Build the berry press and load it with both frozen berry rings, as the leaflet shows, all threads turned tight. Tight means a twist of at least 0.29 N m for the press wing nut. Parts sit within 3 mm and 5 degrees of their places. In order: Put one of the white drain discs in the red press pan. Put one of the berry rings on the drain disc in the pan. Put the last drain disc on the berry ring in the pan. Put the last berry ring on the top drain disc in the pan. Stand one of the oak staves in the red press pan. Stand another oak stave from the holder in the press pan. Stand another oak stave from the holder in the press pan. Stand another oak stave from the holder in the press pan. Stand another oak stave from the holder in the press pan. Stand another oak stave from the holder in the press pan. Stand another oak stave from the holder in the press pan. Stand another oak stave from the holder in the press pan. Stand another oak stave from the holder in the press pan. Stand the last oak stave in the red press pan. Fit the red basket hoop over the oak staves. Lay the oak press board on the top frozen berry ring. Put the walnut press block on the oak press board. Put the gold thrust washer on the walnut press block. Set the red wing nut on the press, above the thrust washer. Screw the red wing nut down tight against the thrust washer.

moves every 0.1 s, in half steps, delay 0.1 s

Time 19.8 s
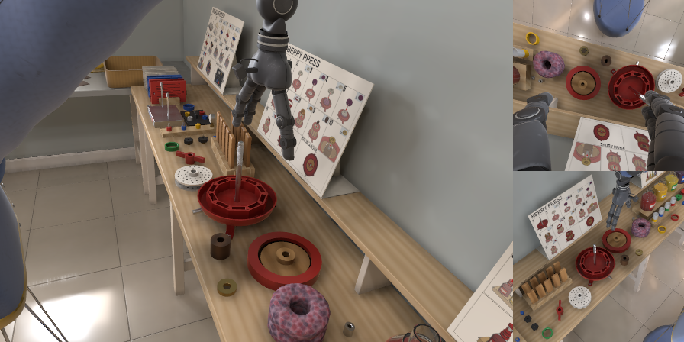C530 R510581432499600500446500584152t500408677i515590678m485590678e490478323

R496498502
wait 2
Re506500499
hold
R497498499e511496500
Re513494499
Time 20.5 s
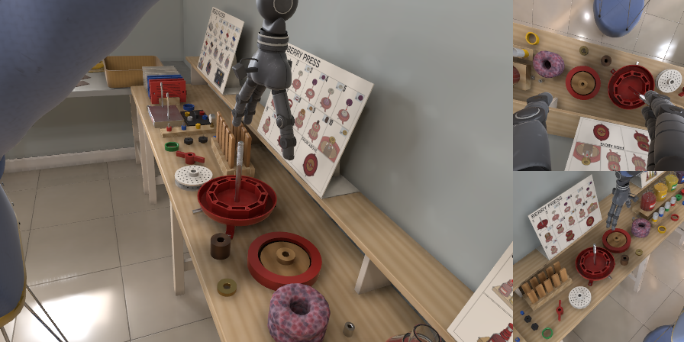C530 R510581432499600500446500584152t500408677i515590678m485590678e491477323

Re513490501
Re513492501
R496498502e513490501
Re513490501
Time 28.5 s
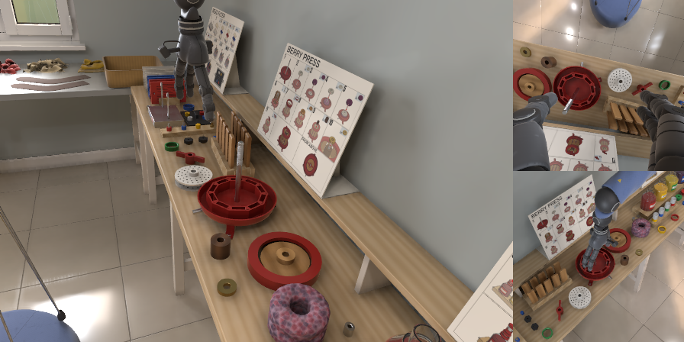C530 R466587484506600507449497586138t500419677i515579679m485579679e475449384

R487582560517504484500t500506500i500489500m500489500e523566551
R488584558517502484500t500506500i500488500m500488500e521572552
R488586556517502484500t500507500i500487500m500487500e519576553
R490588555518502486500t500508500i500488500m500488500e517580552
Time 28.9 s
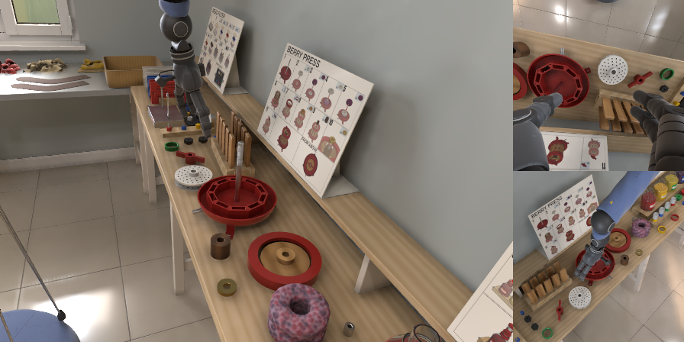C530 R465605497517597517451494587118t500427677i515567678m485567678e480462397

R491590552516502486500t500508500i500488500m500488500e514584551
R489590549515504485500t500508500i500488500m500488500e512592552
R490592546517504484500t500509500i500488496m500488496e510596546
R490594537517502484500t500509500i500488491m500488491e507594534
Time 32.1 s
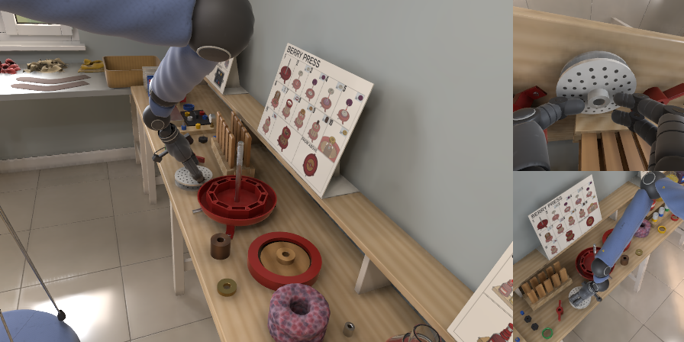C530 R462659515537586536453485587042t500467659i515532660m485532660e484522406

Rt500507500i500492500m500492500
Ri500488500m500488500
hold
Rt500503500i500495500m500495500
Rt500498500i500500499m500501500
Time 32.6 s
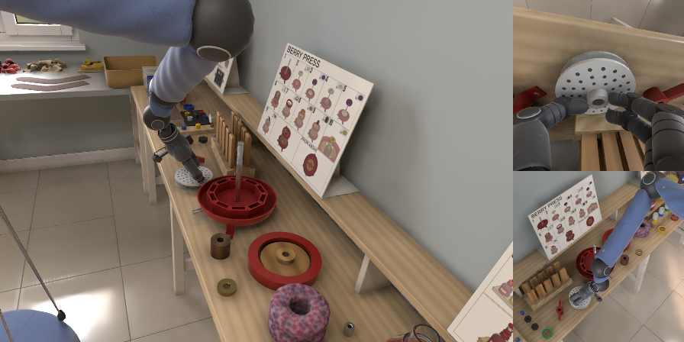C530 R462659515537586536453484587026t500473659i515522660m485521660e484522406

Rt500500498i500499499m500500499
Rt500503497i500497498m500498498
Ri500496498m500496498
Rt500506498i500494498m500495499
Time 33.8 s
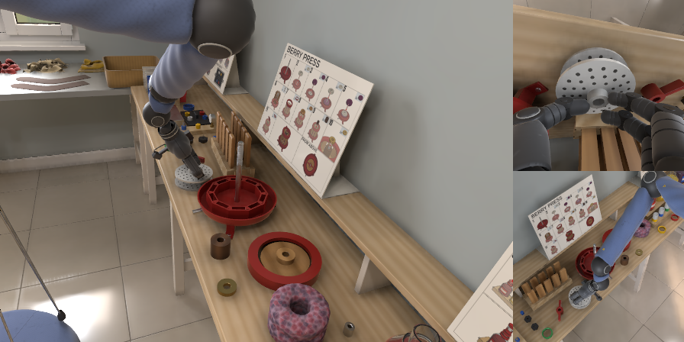C530 R462656515537586536453484587021t500475658i515522661m485515658e484521406

R504424494e508448483
R513408485e508434470
R524402474t500505498m500501501e507430453
R531402466t500504498i500492497e505436437
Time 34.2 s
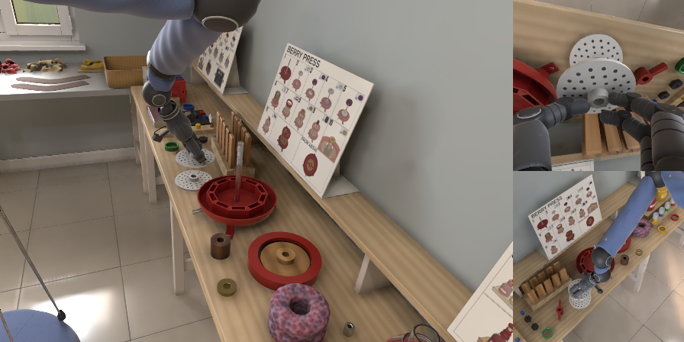C530 R464638513537586536452484587020t500476659i515522661m485513658e485510402

R539406459500502500500t500503498m500502501e504438426
R541412455e501440423
R544416452498502501500i500493497e496446417
R548418450m500501500e492448414
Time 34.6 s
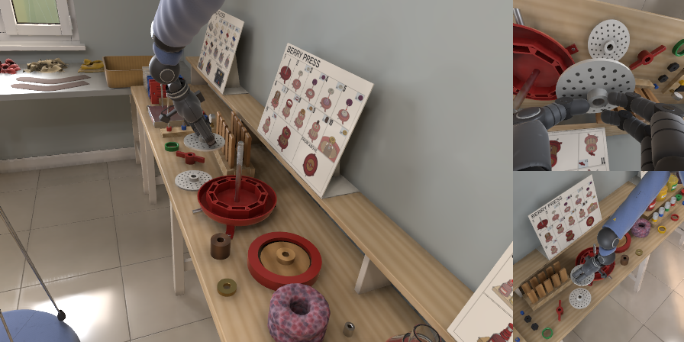C530 R473619503537585536453484587021t500475659i515522661m485515659e486496387

R551422447e489456411
R553422446e484458406
R553428441i500493497e480466402
R555432441500502500500e477474405
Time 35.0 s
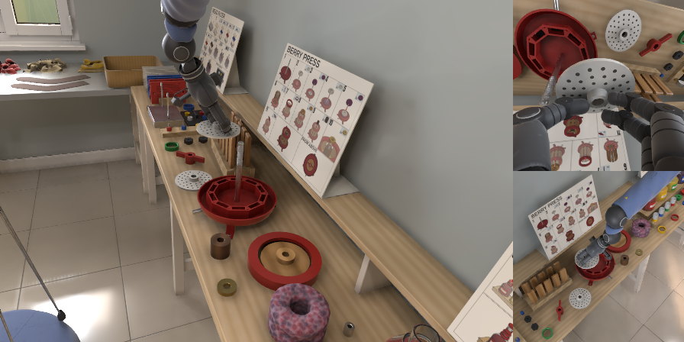C530 R485602492537586535453484587021t500475659i515522661m485515659e483485368

R556452438i500492497m500499500e476488408
R559480436499502498500t500505498e478504416
R548510450
R525532473
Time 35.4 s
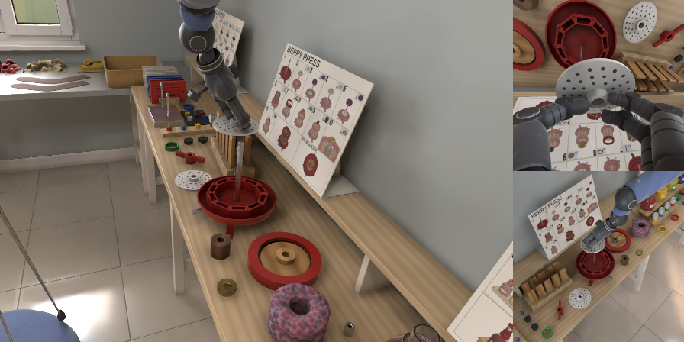C530 R497595478538586535454484588021t500475659i515522661m485515659e479481349

R508532492500502500500
hold
hold
Rt500504499i500493497m500501500
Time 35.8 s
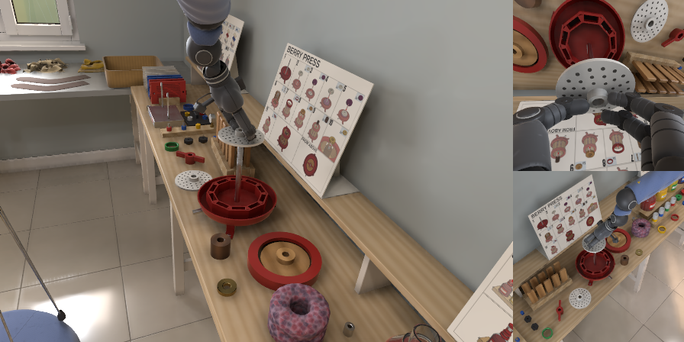C530 R500601476538586535455484588021t500475659i515522661m485514659e478485345

R495496498
hold
hold
hold
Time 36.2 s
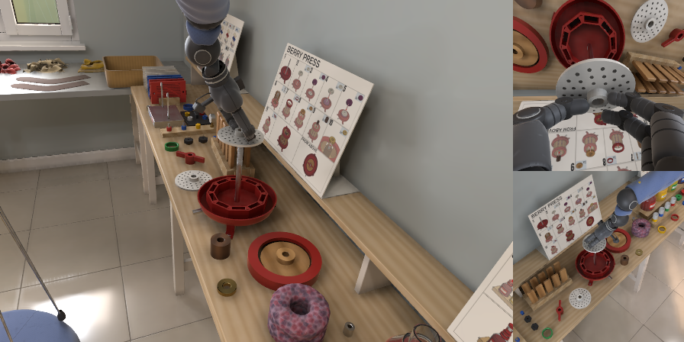C530 R500600476538586535455484588021t500475659i515522661m485515659e478485345

R498508501499500498500
R498518496
R497524497
R497528499
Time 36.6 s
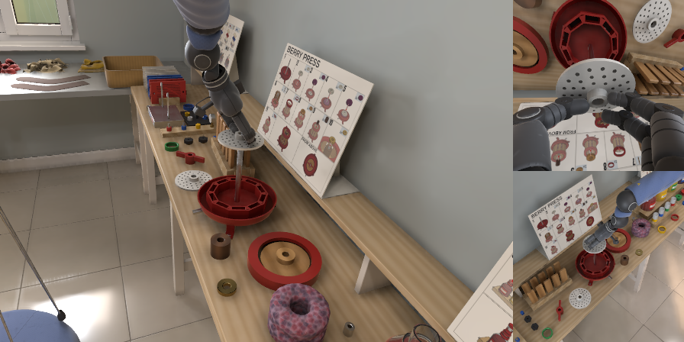C530 R500603475539586535455485588021t500475659i515522661m485515659e478487345

R498542501e503524503
R498558501e504532505
R496578500e504548505
R496590500e505560506
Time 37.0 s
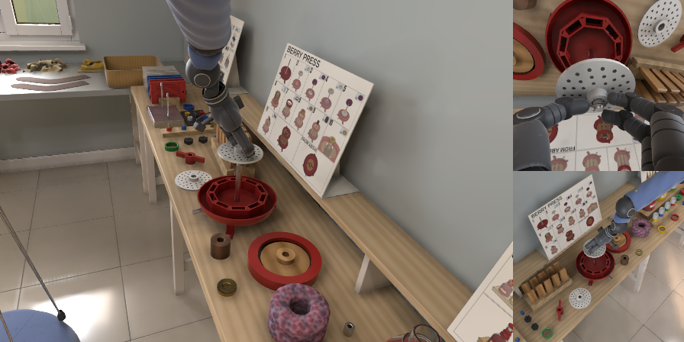C530 R500615475539586534455485588021t500475659i515522661m485515659e479492347

R497596499e504562509
R496596500e506558513
R495594498e504554514
R497582499e500554511
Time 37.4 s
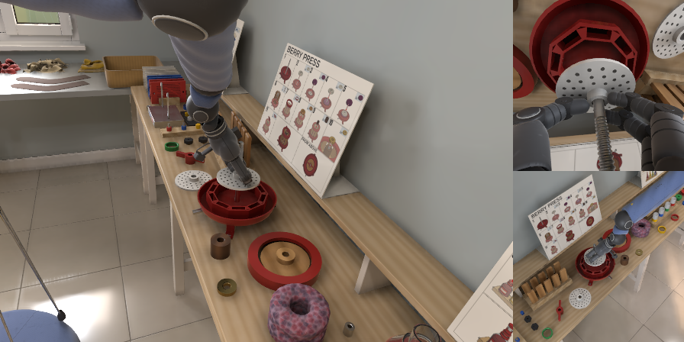C530 R500636476539586534455485588021t500475659i515522661m485515659e481503351

R496564500498500496500e504542514
R496544500495500494500e503532523
R495530502495500494500e504520524
R496526502495500494500
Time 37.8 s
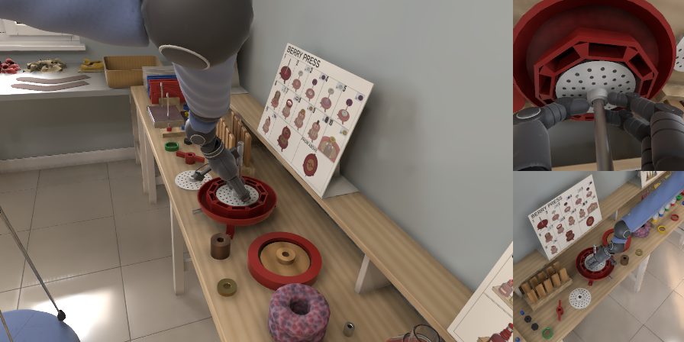C530 R500650475541585532455488588021t500475659i515522661m485515659e482512355

R496514502496500495500
hold
hold
hold
hold
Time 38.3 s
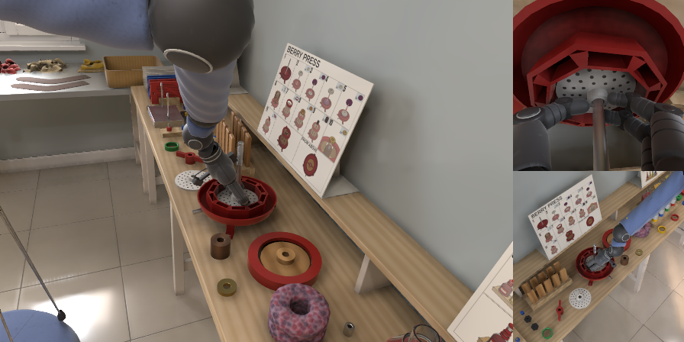C530 R500653475543585530455491589021t500475660i515522661m485515659e482514359

R498496501t500502499i500496498
Rt500500501i500499500
Rt500498500i500502500m500502500
R498494501t500497500i500503500m500503500
R498480501t500496499i500504500m500505500
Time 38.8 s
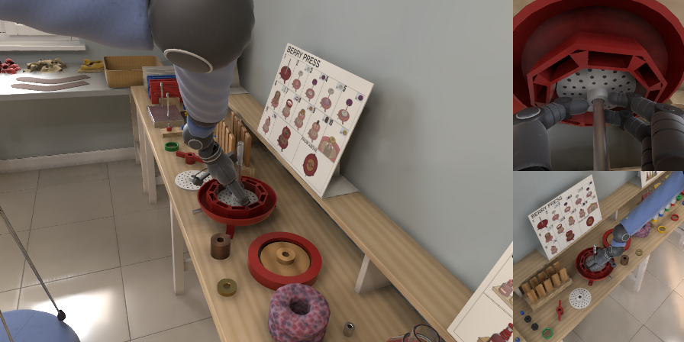C530 R500653475543585530455491589024t500473660i515523661m485516659e483514359

R496466500t500497499i500504499m500508500
R496460502t500500499i500502499m500507501
R499464503t500502499m500506501e501478497
R499476503e500486500
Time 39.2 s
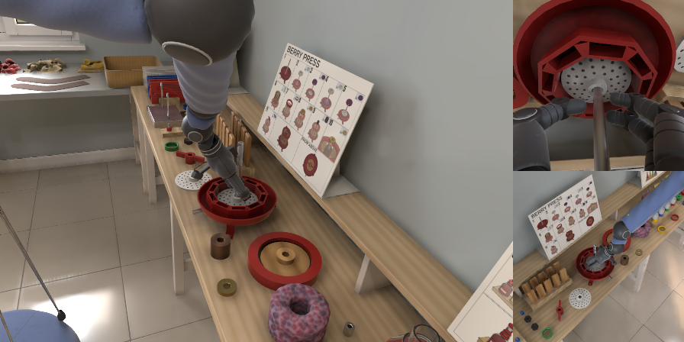C530 R500646475543585531454491589032t500470659i515526660m485524659e482511357

hold
hold
hold
R475492487500504500500t500492500i500508499m500508500
R451484469498508501500t500489506i500516511m500517512
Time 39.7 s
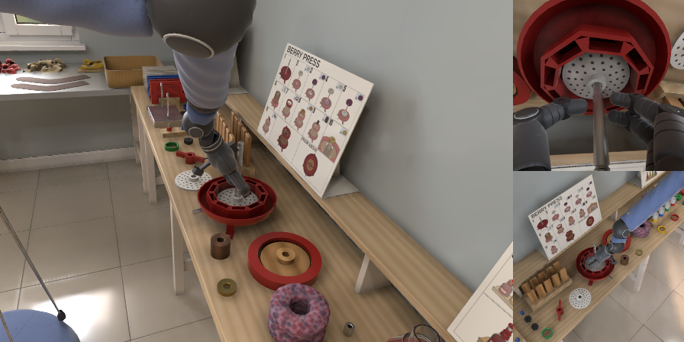C530 R500645475543585530455491589032t500472659i515526660m485526660e482509357

R441478445498514501500t500481516i500518516m500519516e492494468
R447474425499518503500t500473517i500524515m500524515e488486453
R462474410499520503500t500470511i500525508m500525508e482486436
R481478399497520503500t500470504i500524503m500524503e475492419
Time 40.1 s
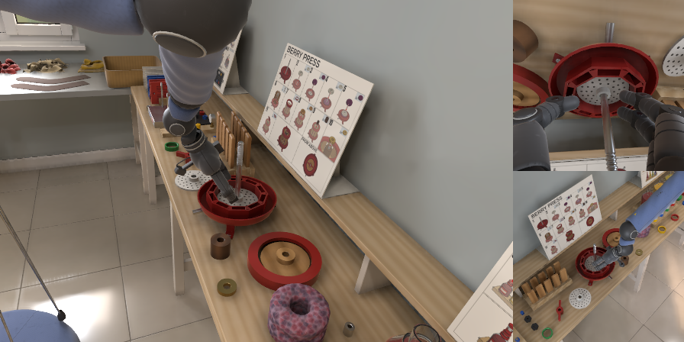C530 R490641464544586526463491592072t500452673i515547675m485547675e481507350

R500478397497520503500i500520501m500520501e463510398
R513480396496520502500i500514500m500513500e460512395
R525480395496520502500e456500401
R530480401496518502500m500503500e457490408
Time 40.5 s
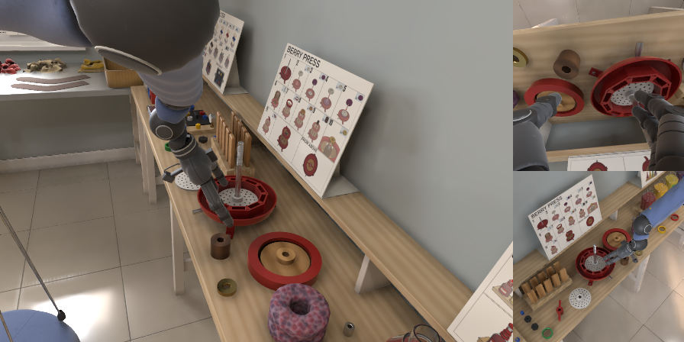C530 R489637442546587519477491597128t500423677i515573678m485573678e474508331

R536482403496516502500t500499500i500501500e452490412
R540482403498516501500e446490414
R543484404499516503500e444492420
R548482406499516503500e447492425
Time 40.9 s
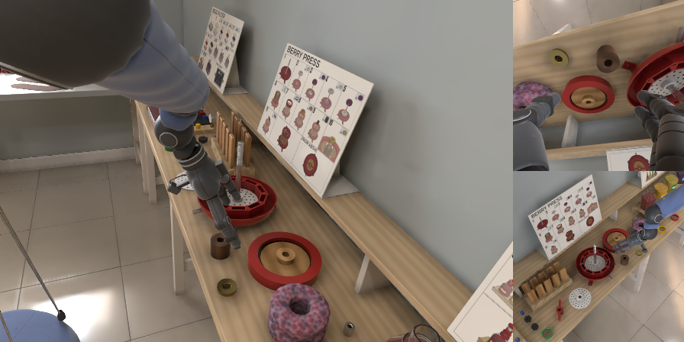C530 R497633420546588512489492599132t500422677i515577678m485576678e463506312

R551482407498516501500
R550486410496516502500
R552486411496516502500
R556488414498516501500
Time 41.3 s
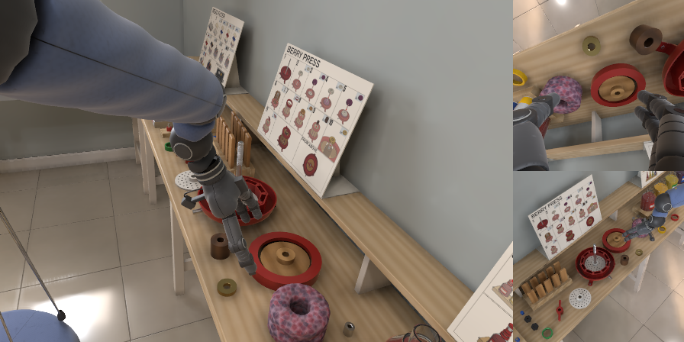C530 R508631400546589506501493600132t500422677i515577678m485576678e452504297

R561490416498518501500e472496467
R565492421498518501500e482494480
R574498436498518501500e500494500
R577510452496518502500
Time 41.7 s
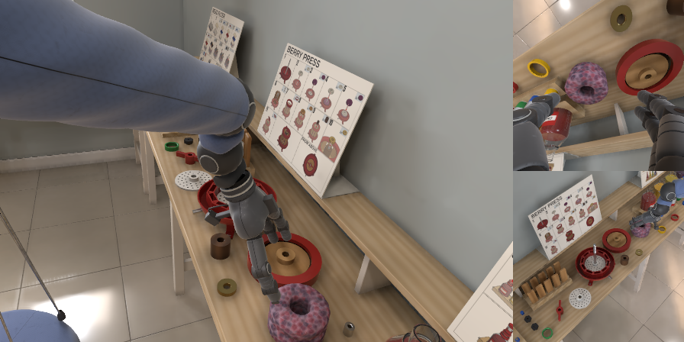C530 R522629381545589500513494599132t500422677i515577678m485576678e446504290

R556520477498512501500
R524528496498506501500
R505518502
hold
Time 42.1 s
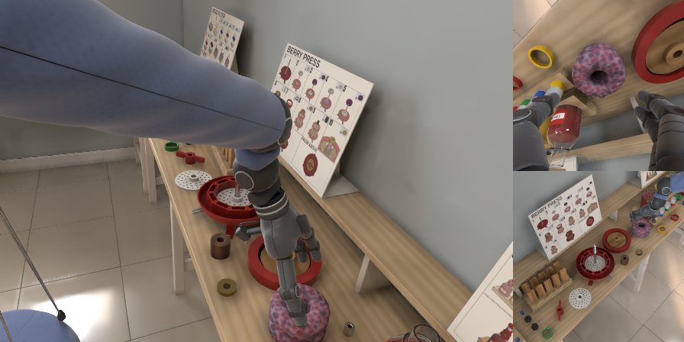C530 R534634375543590495522495597132t500422677i515577678m485576678e450504294

hold
hold
hold
hold
